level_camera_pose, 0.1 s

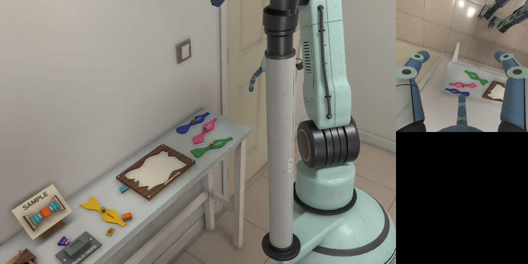R 229 693 1149, 0 100 0, -80 0 -60, 133, tips 0 -75 147, 65 37 147, -65 37 147. Base. Camera 927, -3 60 80, 100 5 0
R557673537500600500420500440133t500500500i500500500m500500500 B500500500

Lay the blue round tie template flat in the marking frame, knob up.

R550677541498600501425499434117t500509499i491495499m509495499
